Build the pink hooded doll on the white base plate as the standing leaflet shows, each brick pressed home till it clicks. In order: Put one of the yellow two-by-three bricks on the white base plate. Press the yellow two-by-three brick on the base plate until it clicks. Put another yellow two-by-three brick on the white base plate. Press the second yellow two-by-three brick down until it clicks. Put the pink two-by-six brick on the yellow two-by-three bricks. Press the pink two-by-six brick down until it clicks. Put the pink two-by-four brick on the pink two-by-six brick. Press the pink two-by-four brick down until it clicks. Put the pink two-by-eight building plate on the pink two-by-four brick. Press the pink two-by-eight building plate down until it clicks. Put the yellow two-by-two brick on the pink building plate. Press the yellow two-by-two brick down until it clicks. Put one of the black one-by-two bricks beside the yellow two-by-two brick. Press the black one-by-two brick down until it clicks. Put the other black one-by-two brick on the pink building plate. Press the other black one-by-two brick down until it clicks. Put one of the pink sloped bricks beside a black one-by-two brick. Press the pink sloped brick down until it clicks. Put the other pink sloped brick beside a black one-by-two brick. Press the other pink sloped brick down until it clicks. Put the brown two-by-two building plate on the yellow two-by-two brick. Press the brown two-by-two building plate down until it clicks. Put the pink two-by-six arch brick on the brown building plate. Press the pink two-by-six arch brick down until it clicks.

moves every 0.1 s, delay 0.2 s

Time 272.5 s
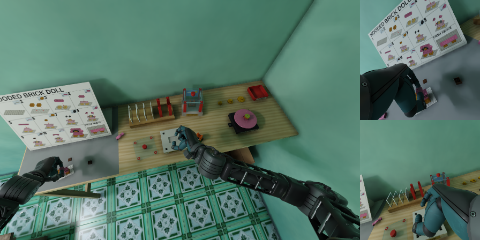C560 R491647313427567515520500598013t518527606i518567608m507543574r490540566e607629254 L361674287498600502548502412004t518467606i518440608m506456563r490457556e370596179 E487560

L500500501
hold
hold
L500503500501499500500
L500505500
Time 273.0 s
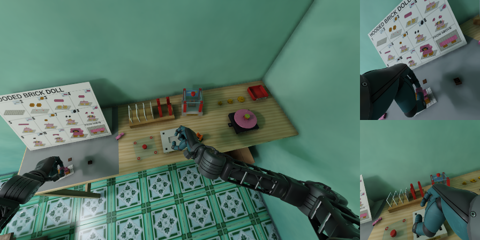C560 R491647313427567515520500598013t518527606i518567608m507543574r490540566e607629254 L362674288498600502548502412004t518467606i518440608m506456563r490457556e370596179 E487560

L501506500502499500500
L501506501
L500506502
L499505502
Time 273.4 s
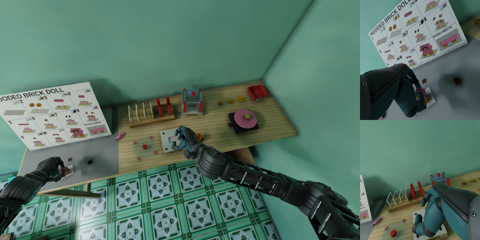C560 R491647313427567515520500598013t518527606i518567608m507543574r490540566e607629254 L362676288498600504549504413004t518467606i518440608m506456563r490457556e371598179 E487560

L499503502501500500500
L499502501
L499502500
L499502501
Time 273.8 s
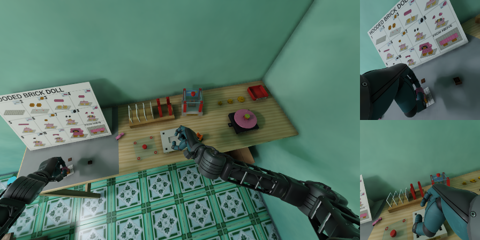C560 R491647313427567515520500598013t518527606i518567608m507543574r490540566e607629254 L361678289498600505549505413004t518467606i518440608m506456563r490457556e372600179 E487560

hold
L499502500
L500503499
hold
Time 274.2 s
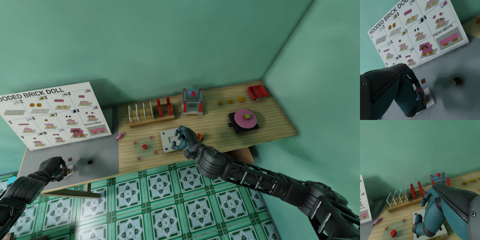C560 R491647313427567515520500598013t518527606i518567608m507543574r490540566e608629254 L361679289498600505549505413004t518467606i519440608m506456563r490457556e372600180 E487560

hold
L500501499
L500499499
L501498498
L502499498t500497499i501507496m500499500
L501500499
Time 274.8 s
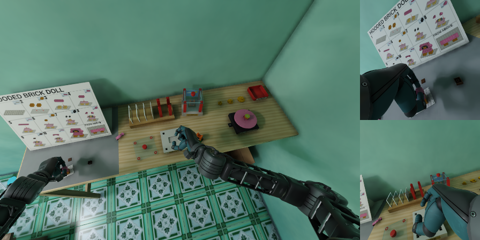C560 R491647313427567515520500598013t518527606i518567608m507543574r490540566e607629254 L361678288498600505549505413004t518467606i519440608m506456563r490457556e372600179 E487560

hold
L499501500
L499501500
L500501500
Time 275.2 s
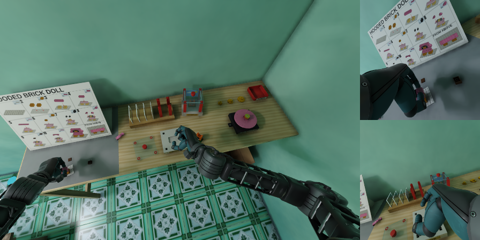C560 R491647313427567515520500598013t518527606i518567608m507543574r490540566e607629254 L361678288498600505549505413005t518467607i518441608m506455563r490457556e372600179 E487560

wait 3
L500500500
L499499501500501500500
L499500501500502500500
hold
hold
L501502499
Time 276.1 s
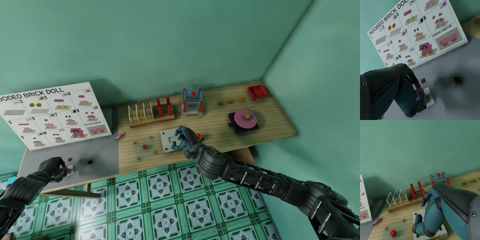C560 R491647313427567515520500598013t518527606i518567608m507543574r490540566e607629254 L361678289498600505548505412005t518468607i518441607m506455563r490457556e372599179 E487560

L501503499
L501502499
L500500500t499497499i501505498
Lt500499499i501502499
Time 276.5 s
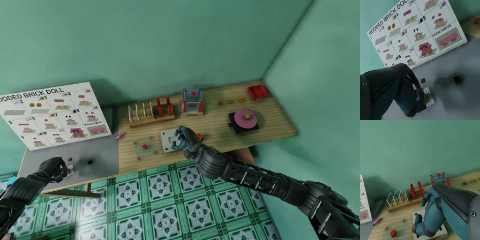C560 R491647313427567515520500598013t518527606i518567608m507543574r490540566e608629254 L361679288498600505548505412005t518467606i518441607m506455563r490457556e372600179 E487560

Lt500501500i500499500
Lt500504500i499497500
Lt500505502i499496500
Lt500504501
Lt500501500i500497500m500501504r500501503
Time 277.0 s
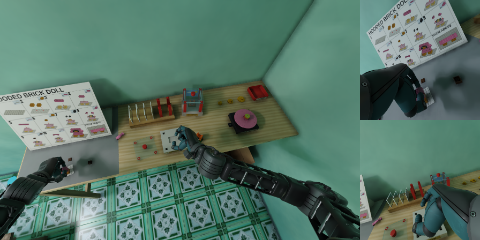C560 R491647313427567515520500598013t518527606i518567608m507543574r490540566e607629254 L361679288498600505548505412008t518470606i518439608m506455563r490457556e372600179 E487560

Lt500499499m500502507r500503506
Li500499500m500502508r500502507
Lm500500506r500502506
L500499500m500500504r500500505
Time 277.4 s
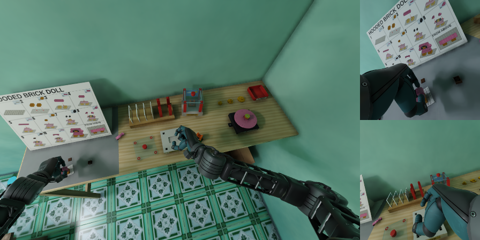C560 R491647313427567515520500598013t518527606i518567608m507543574r490540566e607629254 L361679288498600505548505412011t518472607i518435608m506456568r490459560e372600179 E487560

L500496499
L500493499t500495500i501505500m500500502r500500502
L500492499499500500500
L500492499498500500500i501505500
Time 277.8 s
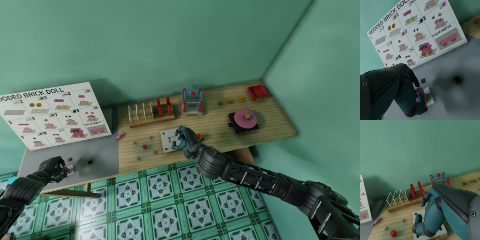C560 R491647313427567515520500598013t518527606i518567608m507543574r490540566e607629254 L361678288498600505548505412010t518471607i518435608m506457573r490460566e371598179 E487560

L500495500498500499500t500498500i500504500
L500499500498500499500
L500502500t500498500
L500503500t500497500
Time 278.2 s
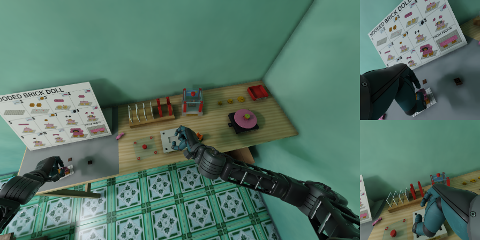C560 R491647313427567515520500598013t518527606i518567608m507543574r490540566e607629254 L361675288499600502548502412002t518466607i519441608m506457574r490460566e370596180 E487560

L501505499t500500499i500502499
L502507498t500499500i500501500
L502508497t500500499i500502500
L502510496t500497498i500503499m500500497r500500497
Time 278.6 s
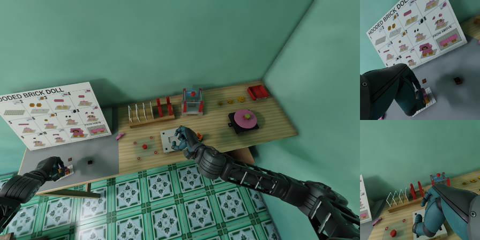C560 R491647313427567515520500598013t518527606i518567608m507543574r490540566e607629254 L361676288499600502548502412000t518464606i519443607m506457574r490460566e371598180 E487560

L503513495t501496498i501504499
L503514495m500500497r500500497
L503513495m500500497r500500497
Lm500500497
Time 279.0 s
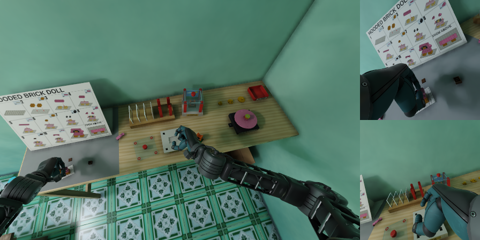C560 R491647313427567515520500598013t518527606i518567608m507543574r490540566e608629253 L361677288499600503548503412000t518464604i519446604m506457571r490460563e371598179 E487560

Lt500496500m500500497r500500497
hold
L503512495m500500497r500499497
L502508496
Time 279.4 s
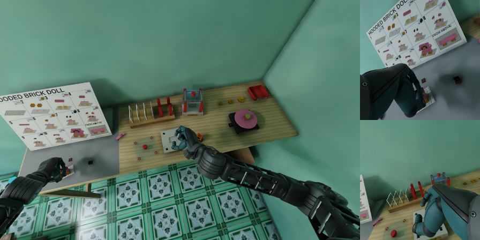C560 R491647313427567515520500598013t518527606i518567608m507543574r490540566e608629253 L361677288498600503548503412000t518464604i520446604m507457568r490460560e371598179 E487560

L501504497e499498502
L501499499m500500497r500499498e498495503
L500496501
L499494501t500499499i499499501m500500501r500500501
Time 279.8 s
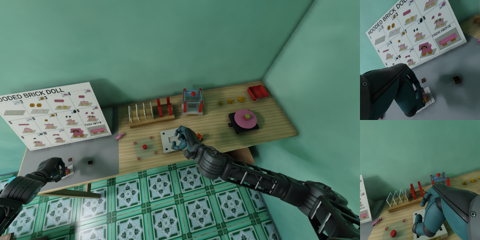C560 R491647313427567515520500598013t518527606i518567608m507543574r490540566e608629253 L362677287499600502548502412000t518462605i520447605m507456565r490459558e371597180 E487560

L499492501t500504501i499495502m500500506r500501505
L499491501500498500500t500506502i499492502r500501507
L499490502500495500500i499493502m500500504r500500507
L499494504500489500500m500500502r500501505
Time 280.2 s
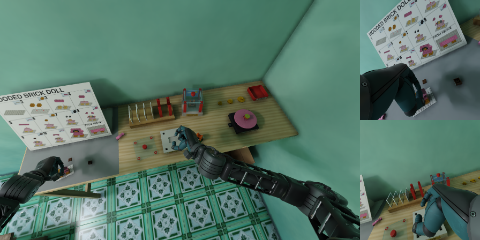C560 R491647313427567515520500598013t518527606i518567608m507543574r490540566e608629254 L361674288499600501549502413000t518464605i519443607m507457568r490459561e370595180 E487560

L499498506500482499500t500506500i499494500m500500505
L499501508500477499500t499508500i499493500
L499501510499474500500
L498501510499472500500
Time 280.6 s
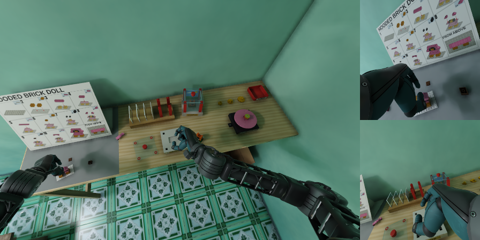C560 R491647313427567515520500598013t518527606i518567608m507543574r490540566e608629254 L360672290500600501569501427010t518471606i518435608m507457573r490460566e373603182 E487560

L498502510500472500500t500501500
L498503509500472500500
L498503509499472500500
L498502510499472500500
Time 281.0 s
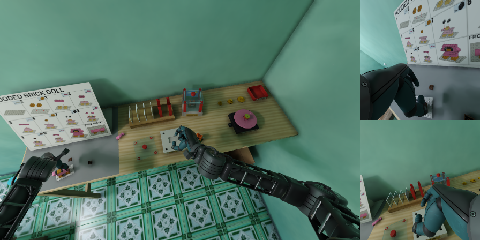C560 R491647313427567515520500598013t518527606i518567608m507543574r490540566e607629253 L359673294501600501593500462015t517474606i517432608m507457574r490460566e380616193 E487560

L498502510499473500500e516514534
L498503510499473500500e516510535
L497504509500473501500e517508535
L498508508500476501500
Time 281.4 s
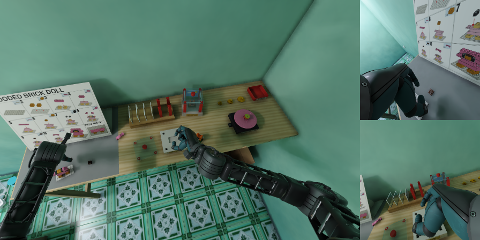C560 R491647313427567515520500598013t518527606i518567608m507543574r490540566e607629254 L358674298501600500600499503015t517474606i517432608m507457574r490460566e388623207 E487560

L499512507499481500500
L499515504499488500500
L500516501
L500511499
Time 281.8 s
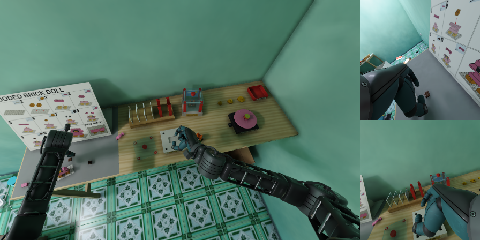C560 R491647313427567515520500598013t518527606i518567608m507543574r490540566e607629254 L358679301501600500595499532015t517474606i517432608m507457574r490460566e394625219 E487560

hold
hold
hold
hold
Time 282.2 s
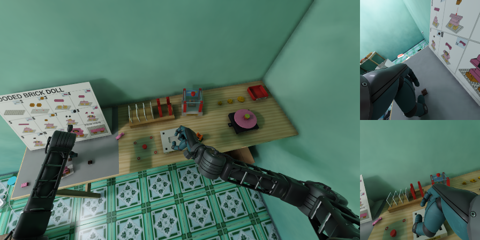C560 R491647313427567515520500598013t518527606i518567608m507543574r490540566e607629254 L358682301501600500595499532015t517474606i517432608m507457574r490460566e395626219 E487560

L498503500500499500500
L497506500
L497508500500499500500
L498510499500499501500
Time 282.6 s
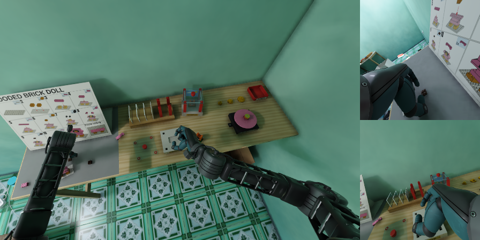C560 R491647313427567515520500598013t518527606i518567608m507543574r490540566e607629254 L357683301501600500594499533015t517474606i517432608m507457574r490460566e396626219 E487560

L499510499
L500509499500499500500
L500507500
L500505500
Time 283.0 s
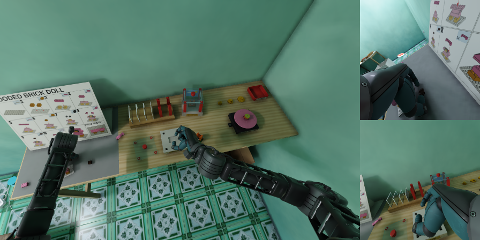C560 R491647313427567515520500598013t518527606i518567608m507543574r490540566e607629254 L356687301500600500594500535015t517474606i517432608m507457574r490460566e397626220 E487560

L500503500
hold
hold
Lt500495500i500504501
hold
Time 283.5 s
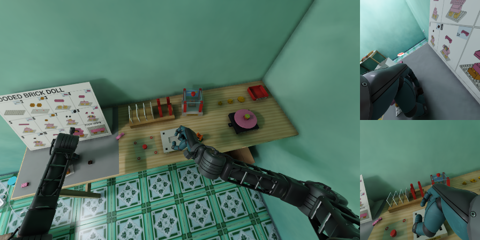C560 R491647313427567515520500598013t518527606i518567608m507543574r490540566e608629254 L356688301500600500594500535015t517474606i517433607m507457574r490460566e397626220 E487560

hold
Li500505500
Lt500499500
Lt500498500i500505500
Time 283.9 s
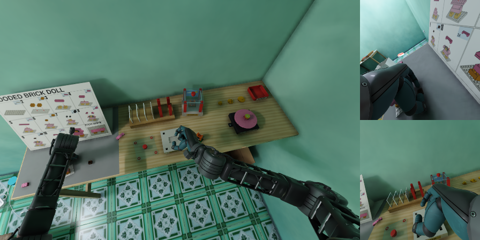C560 R491647313427567515520500598013t518527606i518567608m507543574r490540566e608629254 L356688301500600500594500535008t517469606i518436608m507457574r490460566e397626220 E487560

Lt500497500i500505500
Lt500497500
Lt500497500i500505500
Lt500500499i500502499
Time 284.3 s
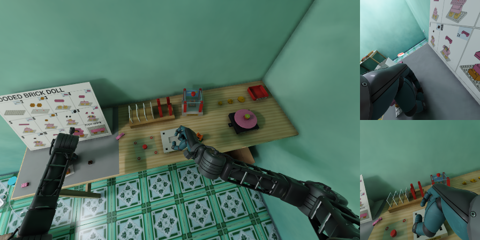C560 R491647313427567515520500598013t518527606i518567608m507543574r490540566e608629254 L356688301500600500594500535004t517467607i518440608m507457574r490460566e397626220 E487560

Lt501498498i501504498m500500497r500499498
Lt501496497i501505497r500500497
Lm500500497
Lt501495498i501506498m500500497r500500497
Lt500495498m500500497r500500497
Lm500500497
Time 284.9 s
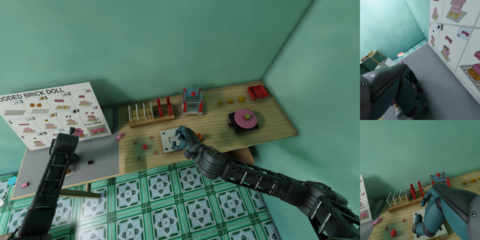C560 R491647313427567515520500598013t518527606i518567608m507543574r490540566e608629254 L356688301500600500594500535004t518467606i518440608m507457571r490460563e397626220 E487560

Lm500500497r500500497
L502501500
L502496500m500500497r500499497
L501489500500501500500
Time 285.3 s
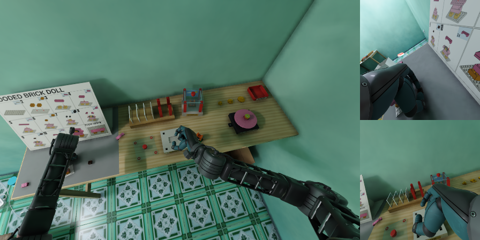C560 R491647313427567515520500598013t518527606i518567608m507543574r490540566e608629254 L356688301500600500594500535004t518467606i518441608m507456567r490460560e397626220 E487560

L499483498500506500500i501506497m500500497r500499498
L499481495500513500500
L499484491500519500500
L500488490500523499500m500499499r500499499e478491466
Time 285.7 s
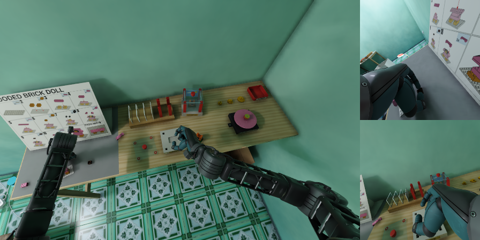C560 R491647313427567515520500598013t518527606i518567608m507543574r490540566e607629254 L356683300500600500596500529004t517467607i518441608m507456564r490459557e394626216 E487560

L500489489501526499500
L499489489501526500500
L499490489500526500500
L500491490500526499500
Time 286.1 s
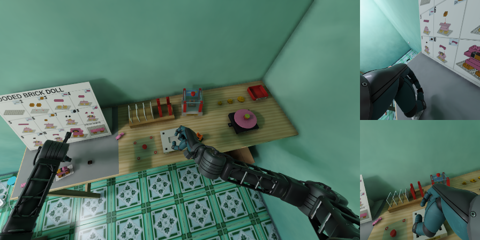C560 R491647313427567515520500598013t518527606i518567608m507543574r490540566e607629254 L356677296500600501600500493004t517467607i518441608m507456563r490458556e385621200 E487560

L499491490501526499500
L499490489501526500500
L499491489501526500500
L499492490500526500500
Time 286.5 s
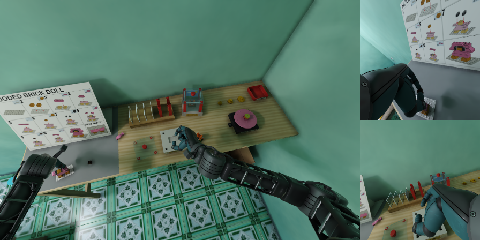C560 R491647313427567515520500598013t518527606i518567608m507543574r490540566e608629254 L356673292500600501590500455004t517467607i518441608m507455563r490458556e377611187 E487560

L499492490500525500500e483459482
L499493490501525500500
L499499491501522499500
L500506493501517499500
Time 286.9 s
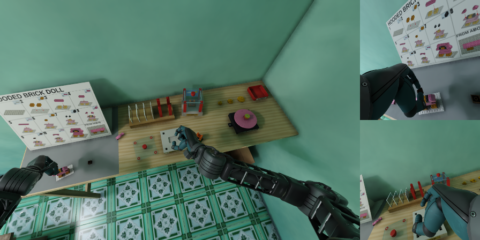C560 R491647313427567515520500598013t518527606i518567608m507543574r490540566e608629254 L356669287500600501566501425004t517467607i518441608m507455563r490458556e370594179 E487560

L500511496500510500500
L500513499
L500509500
L501504500
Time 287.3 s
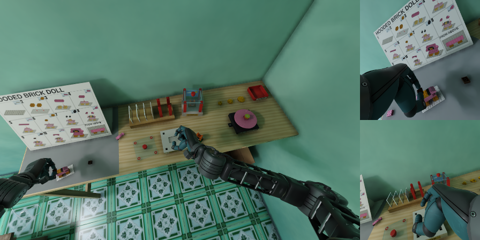C560 R491647313427567515520500598013t518527606i518567608m507543574r490540566e608629254 L356672285500600502548501412004t517467607i518441608m507455563r490458556e369590178 E487560

L500501500500500500500
hold
hold
L500501500502499498500
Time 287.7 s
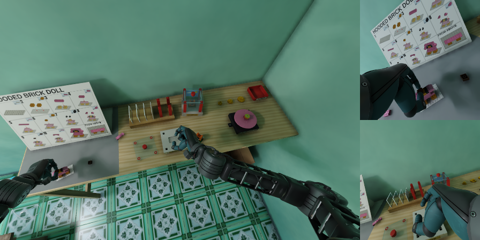C560 R491647313427567515520500598013t518527606i518567608m507543574r490540566e607629254 L356674285500600502548501412004t517467607i518441608m507455563r490458556e369591178 E487560

L501503501503499497500
L500504501502499498500
L499504502501499499500
hold
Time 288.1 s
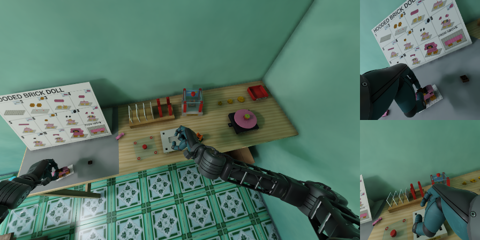C560 R491647313427567515520500598013t518527606i518567608m507543574r490540566e607629254 L356675285503600504549502413004t517467607i518441608m507455563r490458556e369592178 E487560

L499502501
L499502501
L499502501
hold
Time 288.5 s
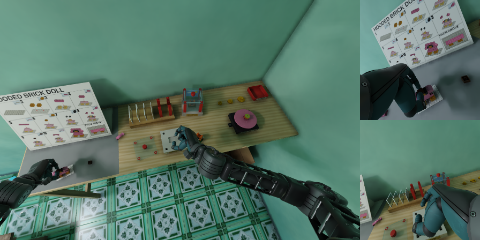C560 R491647313427567515520500598013t518527606i518567608m507543574r490540566e607629254 L356676286503600505549503413004t517467607i518441608m507455563r490458556e370594178 E487560

L499501500
hold
L500502499
hold
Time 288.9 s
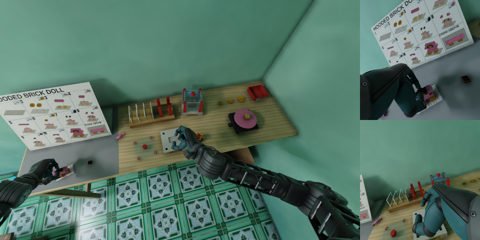C560 R491647313427567515520500598013t518527606i518567608m507543574r490540566e607629254 L356676286503600505549503413004t517467607i518441608m507455563r490458556e370594178 E487560

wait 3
L500501500
L499499500t500496498i501505497r500499500
Lt500499499i500502499r500499500
Lt500501500i500499500r500501500
Lt500504500i500497500r500501500
Lt500505500i500495500
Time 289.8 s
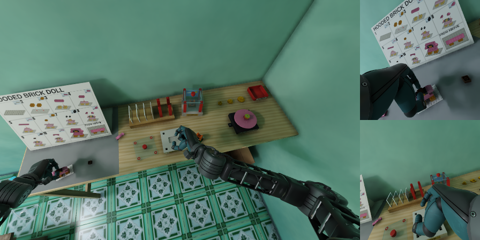C560 R491647313427567515520500598013t518527606i518567608m507543574r490540566e607629254 L356676286503600505549503413004t517467607i518441608m507455563r490457556e370594178 E487560

Lt500503500i499495500m500501504r500501503
Lm500501506r500501505
Lm500500507r500501505
Lm500500506r500501506
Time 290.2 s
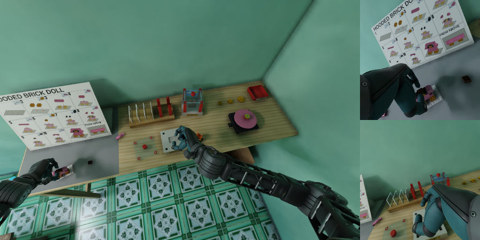C560 R491647313427567515520500598013t518527606i518567608m507543574r490540566e607629254 L356676286503600505549503413011t517472607i518436608m507456565r490459557e370594178 E487560

Lm500500505r500501505
hold
L500498500m499500502r500500502
L501496499t500495500i501505500
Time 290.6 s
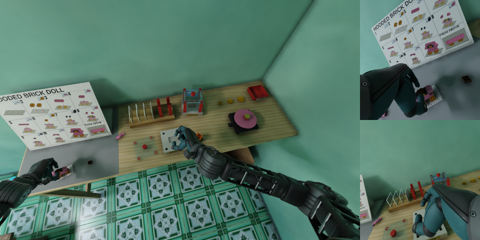C560 R491647313427567515520500598013t518527606i518567608m507543574r490540566e607629254 L356676286503600505549503413011t517471607i517435608m507457572r490460564e370594178 E487560

L501496499499500501500m500500501
L501496499498501502500i501505500m500500501
L501497500497501502500t500498500i500505500
L501499501497500502500
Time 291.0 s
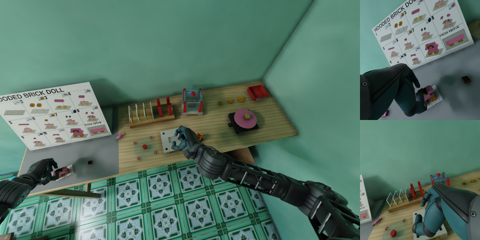C560 R491647313427567515520500598013t518527606i518567608m507543574r490540566e608629254 L356675286502600504549502413005t517467607i518439608m506457574r490460566e369592178 E487560

L501502501t500498500
L501504500t500498500
L500506498t500501499i500502499
L500508498t501499498i501504498m500500498r500500499
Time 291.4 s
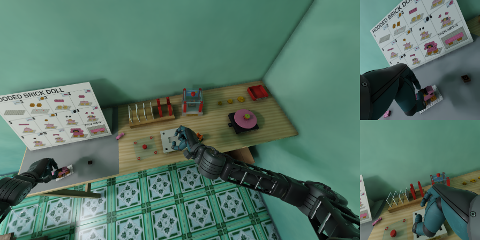C560 R491647313427567515520500598013t518527606i518567608m507543574r490540566e608629254 L356675286500600501549501413001t517465607i518443608m506457574r490460566e369594179 E487560

L501509497t501497497i501505497m500500497r500500497
L503511496m500500497
L504513494i500504499m500500497r500500497
L504514494t500497500i500502502m500500497r500500497
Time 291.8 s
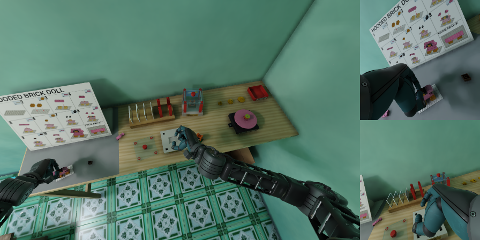C560 R491647313427567515520500598013t518527606i518567608m507543574r490540566e608629253 L356676285500600501549501413000t518464604i519446605m506457572r490460564e370595178 E487560

L504514494m500500497
Lm500500497r500500497
hold
Lm500500497r500499497
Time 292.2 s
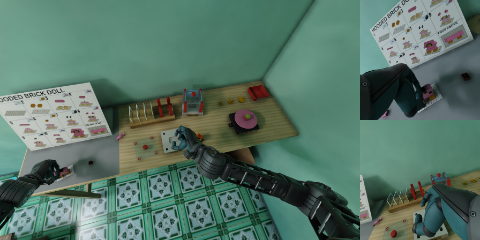C560 R491647313427567515520500598013t518527606i518567608m507543574r490540566e608629253 L356677285499600502549502413000t518464604i520448603m506457568r490460561e370595178 E487560

L504513494
L503509496m500500497r500499498
L503504497
L502499499
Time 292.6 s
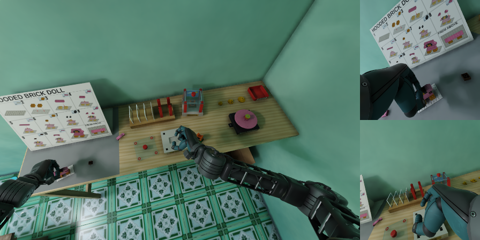C560 R491647313427567515520500598013t518527606i518567608m507543574r490540566e608629253 L356677285500600502549502413000t518464605i520448604m506457565r490459557e370595178 E487560

L501495500499501500500m500499499r500499499
L500493501t500499500i499499501m500500501r500500501
L499492502t500503501i499494501m500500507r500501505
L501490503t500505502i499491502m500501506
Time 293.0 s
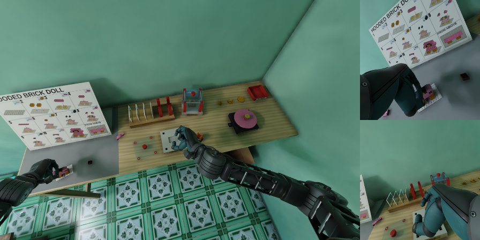C560 R491647313427567515520500598013t518527606i518567608m507543574r490540566e607629254 L356675285500600501548501412000t518462605i519448606m506456563r490458556e369593179 E487560

L506489505500499500500m500500505r500501506
L516491512500498500500m500500502r500500506
L527495521500498500500t500506500i499494500m500500502
L536497528500497500500t500508500i499492500m500500504
